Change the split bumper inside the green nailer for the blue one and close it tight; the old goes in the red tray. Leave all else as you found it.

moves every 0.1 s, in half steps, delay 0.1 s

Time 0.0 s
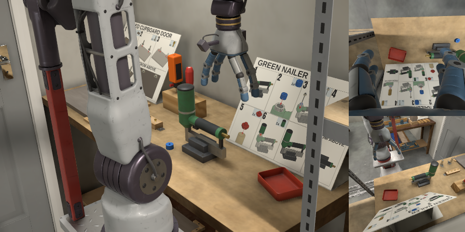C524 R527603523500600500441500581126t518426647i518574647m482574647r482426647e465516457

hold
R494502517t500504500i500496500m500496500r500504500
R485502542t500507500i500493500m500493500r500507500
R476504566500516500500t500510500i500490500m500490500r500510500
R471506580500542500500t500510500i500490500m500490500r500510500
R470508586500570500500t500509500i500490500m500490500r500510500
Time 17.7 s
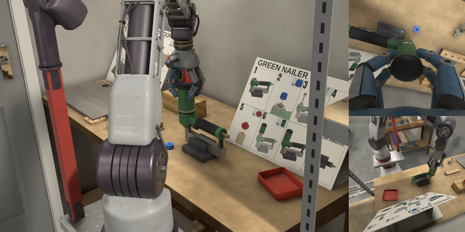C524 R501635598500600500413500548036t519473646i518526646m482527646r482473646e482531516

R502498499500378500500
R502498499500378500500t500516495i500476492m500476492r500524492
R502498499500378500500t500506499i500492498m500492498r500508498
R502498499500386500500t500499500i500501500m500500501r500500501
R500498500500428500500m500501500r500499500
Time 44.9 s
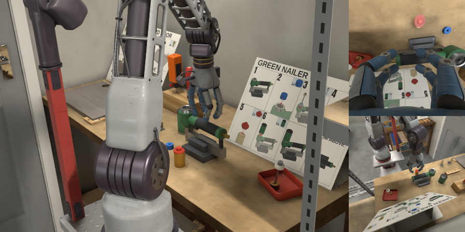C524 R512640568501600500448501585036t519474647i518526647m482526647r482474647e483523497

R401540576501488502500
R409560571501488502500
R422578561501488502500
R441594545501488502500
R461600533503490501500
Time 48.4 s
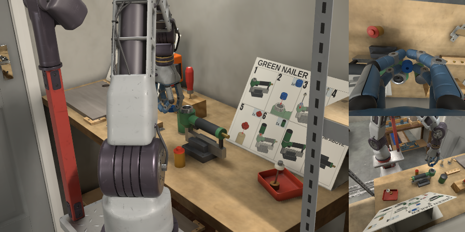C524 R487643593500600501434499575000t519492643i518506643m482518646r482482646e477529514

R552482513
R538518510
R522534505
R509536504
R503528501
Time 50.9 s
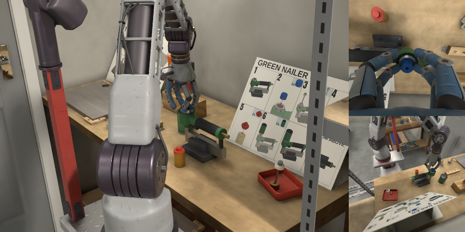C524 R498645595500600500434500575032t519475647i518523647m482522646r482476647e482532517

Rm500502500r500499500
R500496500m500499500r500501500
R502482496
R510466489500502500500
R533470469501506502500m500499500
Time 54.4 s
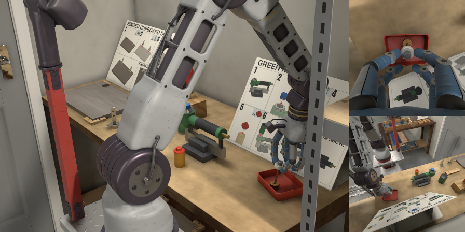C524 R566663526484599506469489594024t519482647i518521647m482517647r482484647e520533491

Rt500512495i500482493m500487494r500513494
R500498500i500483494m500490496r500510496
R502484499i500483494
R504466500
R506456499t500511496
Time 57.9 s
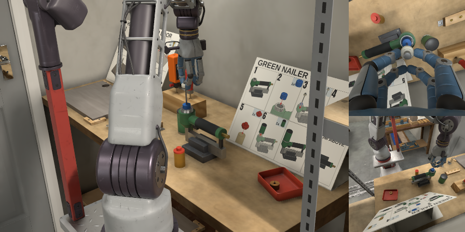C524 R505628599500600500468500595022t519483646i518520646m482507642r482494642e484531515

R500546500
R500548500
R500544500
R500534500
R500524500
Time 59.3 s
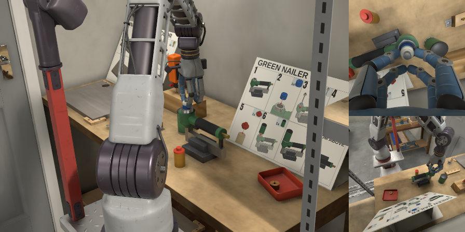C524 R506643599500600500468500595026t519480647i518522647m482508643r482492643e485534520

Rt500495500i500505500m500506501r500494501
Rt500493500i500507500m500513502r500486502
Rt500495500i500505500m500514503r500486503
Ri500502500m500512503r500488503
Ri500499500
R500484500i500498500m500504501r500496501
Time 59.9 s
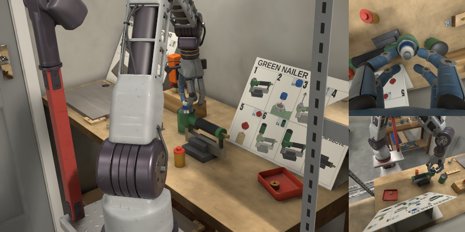C524 R506643599500600500468500595038t519474647i518528647m482523646r482477646e485534520

R500462500
R496454489
R489464469
R478484441
R469508414
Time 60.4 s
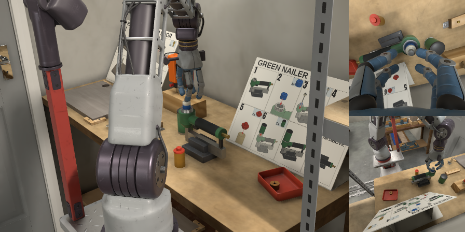C524 R504635595500600500468500595036t519474647i518526647m482525647r482474647e483531515

R463534399t500501500i500499500m500499500r500501500
R463554399t500505499i500493499m500494499r500506499
R467572410t500502500i500498500m500498500r500502500
R475586427t500502499i500497499m500497499r500503499
R483584452t500500501i500501500m500501500r500499500
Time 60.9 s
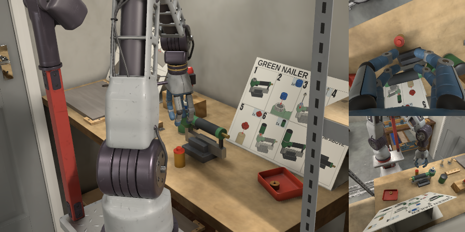C524 R495648570500600501468500595029t519477646i518522646m482522646r482478646e479524501

R492570475
R497544490m500501501r500499501
R499518498
R500504500
hold
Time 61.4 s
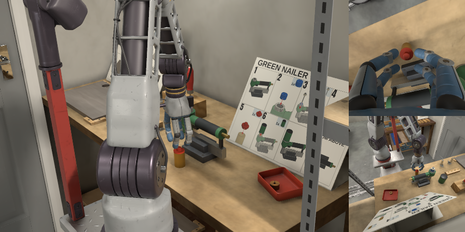C524 R493661565500600500468500595030t519477647i518523646m482523647r482477647e480526506

Rt500501500i500499501m500499500r500501500
R500510500
R499526498i500499500
R499540498
R500548500
R501546502
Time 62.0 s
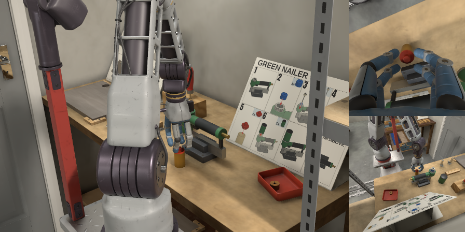C524 R493666565500600500468500595028t519478647i518522647m482522647r482478647e481528510

R500538500t500502500m500499500
R499522498t500505500i500496500m500496500r500504500
R500510500t500506500i500495500m500495500r500505500
Rt500506500m500495500r500505500
Rt500505500i500495500m500495500r500505500
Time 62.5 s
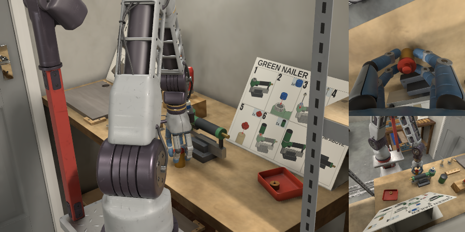C524 R493674565500600500468500595021t519482647i518519647m482519647r482480647e482531516

Rt500501499i500495500m500495500r500505500
Rt500502499i500499499m500498499r500502499
Rt500506497i500494497m500493497r500506497
Rt500510496i500490495m500489495r500511495
hold
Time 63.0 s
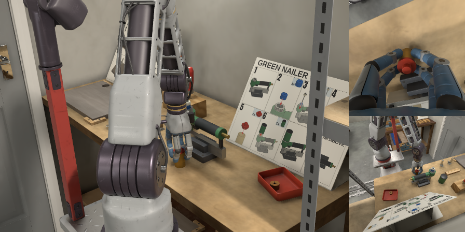C524 R493674565500600500468500595014t519486647i518515646m482515646r482485646e482531516

R500484500i500491497m500490496
R500462500
R501434506
R504410519
R507396535t499508497i500490496m500489495r500510496
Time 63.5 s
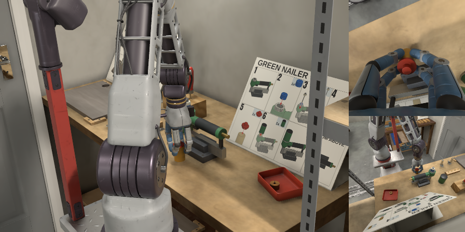C524 R493667566500600500468500595009t519489645i518514645m482514646r482487645e481528511

R510396548t499509497i500488496m500487495r500511496
R513400557t499510496i500487495m500486494r500513495
R515404563
R517410571
R519416575
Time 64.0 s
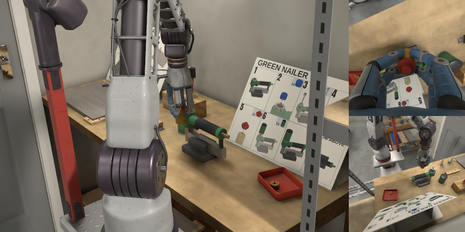C524 R496640578500600500468500595008t519489646i518513645m482513645r482488645e479524502

R518432573
R517452567
R513482553
R508510533
R503520517
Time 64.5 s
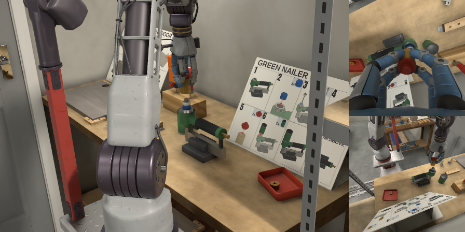C524 R501625596500600500469500595008t519489646i518513645m482513645r482488645e481528511

R501512506
hold
hold
R500502500
R499516498
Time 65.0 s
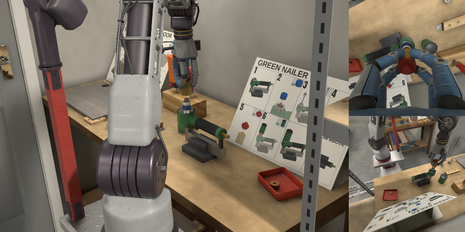C524 R501627598500600500468500595008t519489646i518513645m482513645r482488645e482530513

R499530498498500501500
R500534500
R502530499498500501500
R502526499
R500526500
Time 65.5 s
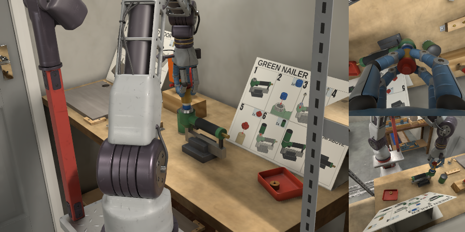C524 R501635598499600499469501595008t519489646i518513645m482513645r482488645e482531516

R500524500
R500520500
R500512500
hold
hold
R500500500
hold
R500500500
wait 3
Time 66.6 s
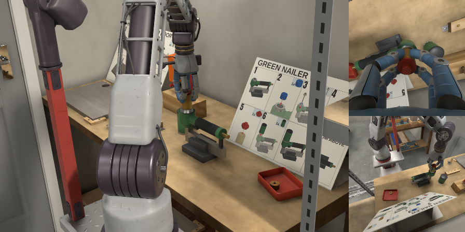C524 R501639598499600499468501595007t519489646i518513645m482513645r482488645e483532518

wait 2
R500502500t499508496i500488495m500487495r500512495
R500504500500498500500t499499499i500497498m500496498r500503498
Rt499485501i500513501m500512501r500487501
R500504500500500500500t499478501i500522501m500522501r500478501
Rt500476501i500524502m500524502r500476502
R500500500500502500500t500486500i500515501m500516501r500485501
Rt500495500i500506500m500506500r500494500
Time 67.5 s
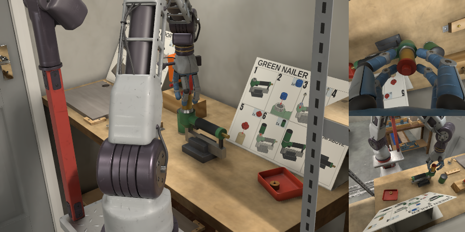C524 R501640598499600499468501595046t518469647i518530646m482530646r482470646e483533518

Ri500501500
hold
hold
R500478500
R500454500
R499436505500494500500
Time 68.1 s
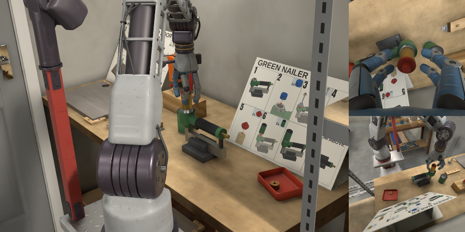C524 R501637598499600499469501595057t518464647i518536647m482536647r482464646e483532518

R500434516500488500500
R498444539500478500500
R494466564500470500500
R493500581500464500500
R493530581500462500500
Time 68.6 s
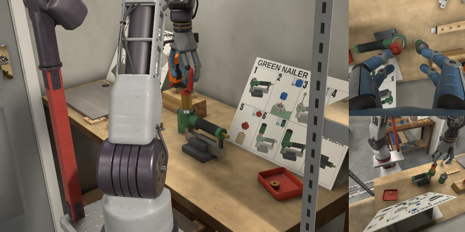C524 R500624608500600499452501588057t518464647i518536647m482536647r482464646e482533519

R494566571502458499500
R495592557503454501500
R497602537503454501500
R499600522502458499500
R499580510502468499500
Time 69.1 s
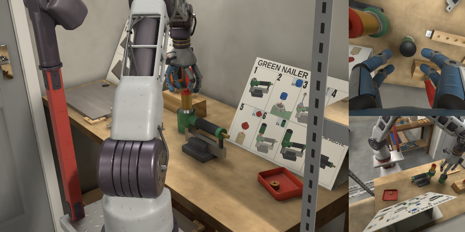C524 R499644623500600499421500562057t518464647i518536647m482536647r482464646e484547536

R500560504502478499500
R500530500503488501500
hold
R500498500500500500500
hold
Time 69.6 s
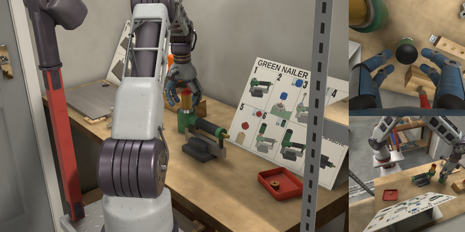C524 R499654624500600500413500550057t518464647i518536647m482536647r482464646e484551541

hold
R500516500t500502500i500498500m500498500r500502500
R500536500t500503500i500496500m500496500r500504500
R500550500t500508498i500489498m500489498r500511498
R500552500t500501500i500498500m500498500r500501500
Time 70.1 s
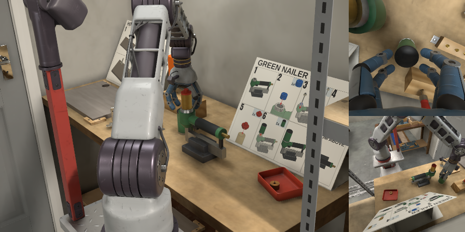C524 R499659625500600500413500550052t518466647i518534647m482534647r482466646e484553542

R500548500i500502500m500502500
R500536500t500498501i500502501m500500501r500498501
R500520500m500496500
Ri500500501r500500501
Rm500495500r500499500
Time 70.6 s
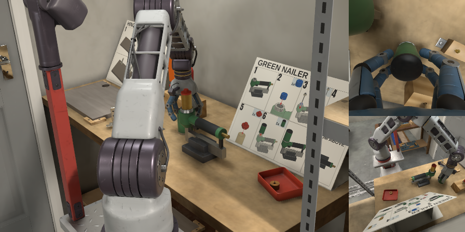C524 R499669625500600500413500550050t518467647i518532647m482529646r482468646e485557545

Rt500501500i500499500m500499500r500501500
Rt500512498i500483496m500485496r500517496
Rt500523493i500468488m500470488r500532489
Rt500529489i500461482m500461481r500539482
Rm500463483r500536484
Ri500464484m500465483
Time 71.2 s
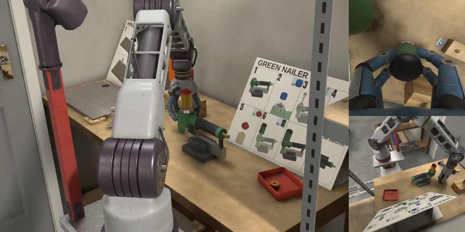C524 R499669625500600500413500550039t519472646i518527645m482524645r482474645e485557545

Rt499526490
R500496500
hold
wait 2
R500470500500496500500
R500440500500486500500
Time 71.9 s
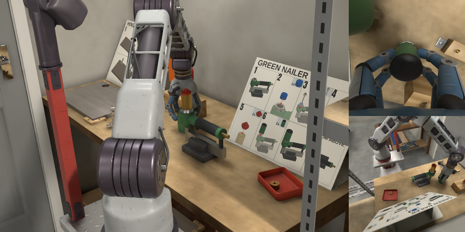C524 R499668625500600500413500550039t519472646i518527645m482524645r482474645e485557545

R499406498500464500500
R500388496500442500500
R499370491500430500500
R502370487500428500500
R502372480500426500500
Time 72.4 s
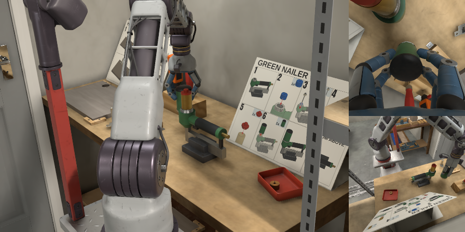C524 R499644624500600500401500514039t519472646i518527645m482524645r482474645e483547537

R503374470500426500500
R503384454499428498500
R503398440499430498500
R505434427498436501500
R506474421498446501500
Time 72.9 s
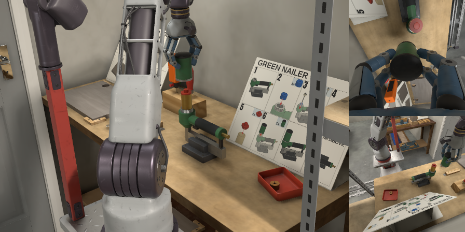C524 R500612614500600501414501450039t519472646i518527645m482524645r482474645e482535522

R505510431500456500500
R502524450500464500500
R502520476500478500500
R500506493
hold
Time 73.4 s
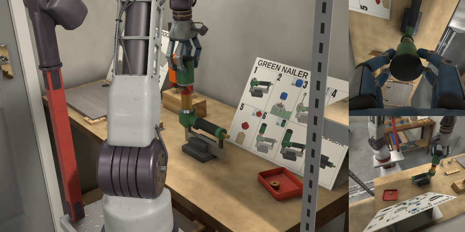C524 R501613598500600501438500421039t519472646i518527645m482524645r482474645e481527509

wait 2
R500500500
hold
R502500499i501464484m501465483r501535484
Ri501464485m501465484r501535485
Ri501464485m501465484r501535485
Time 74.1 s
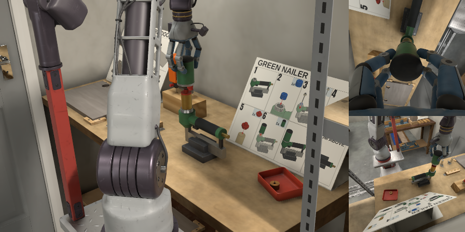C524 R501613598500600501438500421039t519472646i518527645m482524645r482474645e481527509

Ri501464485m501465484r501535485
R500502500i501464484m501465483r501535484
R500516500i501464484m501465483r501535484
R500532500i501464485m501465484r501535485
R500542500i501464485m501465484r501535485
R499546498i502464485m501465484r502535485
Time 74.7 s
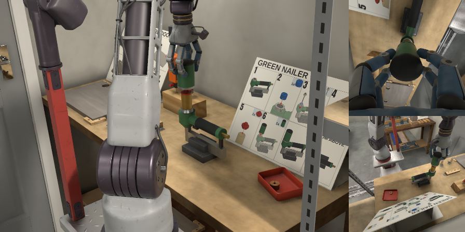C524 R501617598500600501438500421039t519472646i518527645m482524645r482474645e481528510

R500554500i502464485m502465484r502535485
R500558500i502464485m502465484r502535485
R500552500i502464485m502465484r502535485
R499540498i502464485m502465484r502535485
R500530500i502464485m502465484r502535485
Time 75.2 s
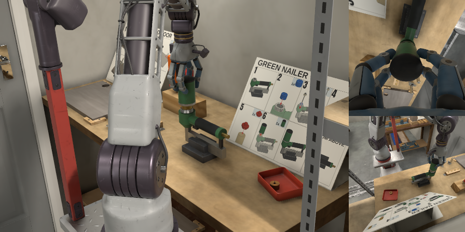C524 R501631598500600500438500421039t519472646i518527645m482524645r482474645e482530514

R500520500i502464485m502465484r502535485
R500514500i502464485m502465484r502535485
Ri502464485m502465484r502535485
Ri502464485m502466485r502535485
R498514501499500498500i502464485m502466485r502535485
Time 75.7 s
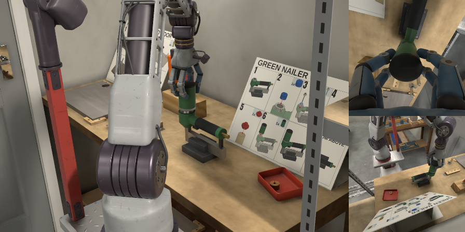C524 R501634598499600501438500421039t519472646i518527645m482524645r482474645e482531515

Ri502464485m502466485r502535485
R498512501i502464485m502466485r502535485
R497508499i500464484m500465484r500535484
R497504499
R497500499
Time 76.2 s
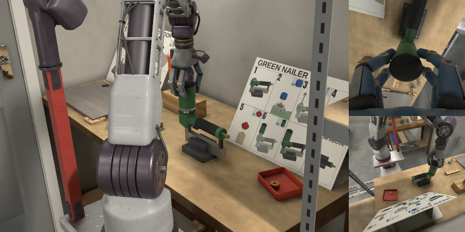C524 R501634598500600500439500421039t519472646i518527645m482524645r482474645e482531515

R497498499
R498498501
hold
R498500501
R500502500
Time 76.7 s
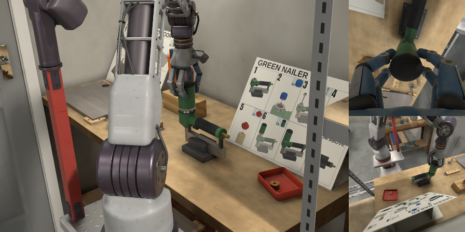C524 R501634598500600500439500421039t519472646i518527645m482524645r482474645e482531515

R500504500
R500504500
R500504500
R500504500
hold
hold
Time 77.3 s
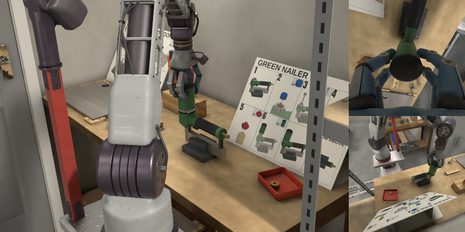C524 R500635598500600500438500421039t519472645i518527645m482524645r482474645e482531516

R502504499500550500500
R502504499500600500500
R502504499498620501500
R502504499498622501500
R502504499500624500500
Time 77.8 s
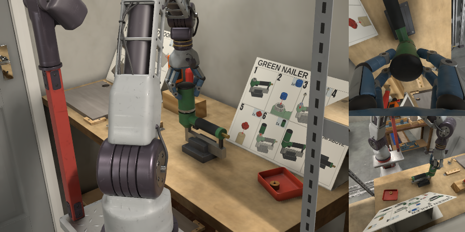C524 R501635599500600500403500477039t519472645i518527645m482524645r482474645e482531516

R501504497500624500500
R501504497501624502500
R501504497501622502500
R500504496498622501500
R498504497498624501500
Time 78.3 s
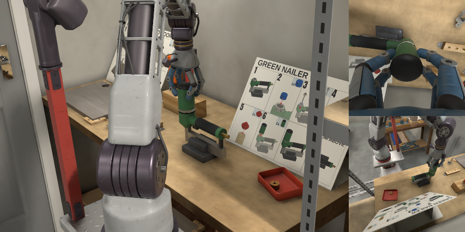C524 R501636599500600501437500578039t519472645i518527645m482524645r482474645e482531516

R498504497500624500500
R498504497500622500500
R499504498501622502500
R497504499501624502500
R497504499500624500500
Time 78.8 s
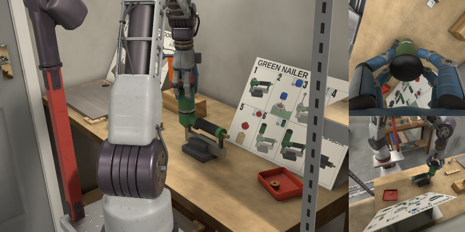C524 R501636598500600500542500591039t519472645i518527645m482524645r482474645e482531516

R497504499500622500500
R498504501500622500500
R498504501500624500500
R498504501500624500500
R499504503500622500500t499519494i500472490m500472489r500528490
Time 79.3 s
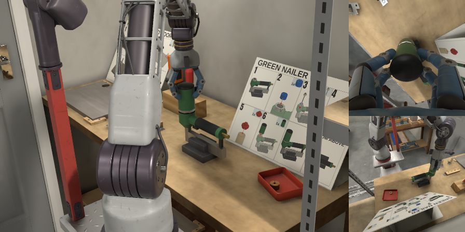C524 R501636598500600500600500501039t519472645i518527645m482524645r482474645e482531516

R499504503500622500500t500507499i500490498m500490498r500510498
R499506503500616500500t500499500i500500501m500500501r500500501
R500506504500574500500i500501500m500501500r500499500
R502506503500530500500t500499500
Ri500500499r500499499
